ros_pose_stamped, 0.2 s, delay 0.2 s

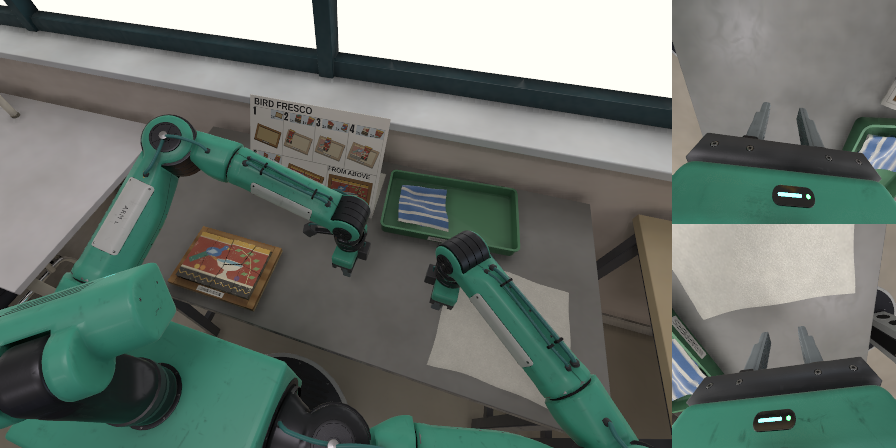R 426 -382 92, 0 -1 -100, -100 6 0, 41. L 443 -159 94, 0 -1 -100, 100 -6 1, 40. Base. Camera 95 -270 838, 51 21 -84, 32 -95 -4
right_pose: {position: {x: 0.4258, y: -0.3822, z: 0.0918}, orientation: {x: 0.686, y: -0.728, z: 0.004, w: 0.006}}
right_gripper: {position: 0.0406}
left_pose: {position: {x: 0.4434, y: -0.1588, z: 0.0939}, orientation: {x: 0.729, y: 0.685, z: -0.001, w: 0.004}}
left_gripper: {position: 0.0396}
base: {forward: 0.0000, left: 0.0000, turn_left: 0.000}

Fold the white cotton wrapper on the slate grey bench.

right_pose: {position: {x: 0.4258, y: -0.3847, z: 0.0907}, orientation: {x: 0.686, y: -0.728, z: 0.003, w: 0.004}}
left_pose: {position: {x: 0.4433, y: -0.1612, z: 0.0933}, orientation: {x: 0.729, y: 0.685, z: 0.001, w: 0.003}}
base: {forward: 0.0001, left: -0.0932, turn_left: 0.001}
